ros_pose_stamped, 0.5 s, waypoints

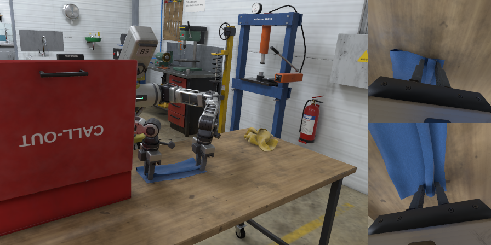R 494 -126 19, -12 1 -99, 99 -8 -12, 28. L 526 111 17, -12 1 -99, 99 -8 -12, 28. Base. Camera 1470 -650 573, -78 55 -28, 56 83 5
right_pose: {position: {x: 0.4936, y: -0.1260, z: 0.0188}, orientation: {x: -0.734, y: -0.677, z: 0.039, w: 0.043}}
right_gripper: {position: 0.0277}
left_pose: {position: {x: 0.5261, y: 0.1113, z: 0.0171}, orientation: {x: -0.735, y: -0.676, z: 0.040, w: 0.044}}
left_gripper: {position: 0.0276}
base: {forward: 0.0000, left: 0.0000, turn_left: 0.000}

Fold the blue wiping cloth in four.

right_pose: {position: {x: 0.5502, y: -0.1305, z: 0.0196}, orientation: {x: -0.735, y: -0.678, z: -0.001, w: -0.001}}
right_gripper: {position: 0.0397}
left_pose: {position: {x: 0.5829, y: 0.1073, z: 0.0187}, orientation: {x: -0.736, y: -0.677, z: 0.002, w: 0.000}}
left_gripper: {position: 0.0397}
base: {forward: 0.0000, left: 0.0002, turn_left: 0.001}
